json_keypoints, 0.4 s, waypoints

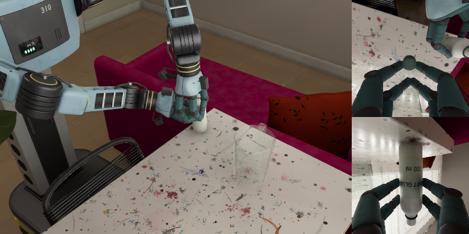R 516 221 761, 80 56 -22, -58 82 0, 34, tips 19 -24 130, 19 26 130, -19 26 131, -19 -23 130. L 572 116 830, 10 1 -100, -14 99 -1, 17, tips 19 14 129, 19 -19 131, -19 -4 130, -19 5 130. Camera 1019 -521 1439, -49 61 -62, 80 60 -4
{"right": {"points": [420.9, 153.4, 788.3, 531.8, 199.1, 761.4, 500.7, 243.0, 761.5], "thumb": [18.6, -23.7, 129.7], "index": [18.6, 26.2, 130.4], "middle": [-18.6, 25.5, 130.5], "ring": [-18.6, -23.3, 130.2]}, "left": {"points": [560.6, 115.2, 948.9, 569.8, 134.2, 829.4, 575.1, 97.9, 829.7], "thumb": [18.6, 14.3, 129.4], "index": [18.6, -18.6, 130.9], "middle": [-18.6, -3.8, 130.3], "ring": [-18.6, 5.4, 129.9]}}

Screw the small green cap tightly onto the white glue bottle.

{"right": {"points": [420.9, 153.0, 788.5, 527.5, 204.8, 761.5, 505.2, 236.4, 761.6], "thumb": [18.6, 6.6, 115.8], "index": [18.6, -19.9, 102.7], "middle": [-18.6, -19.8, 102.7], "ring": [-18.6, 20.4, 103.3]}, "left": {"points": [536.6, 211.6, 984.7, 544.0, 225.4, 865.2, 550.0, 204.7, 865.1], "thumb": [18.6, -13.7, 113.2], "index": [18.6, 26.4, 97.9], "middle": [-18.6, 36.2, 93.3], "ring": [-18.6, -33.4, 95.0]}}
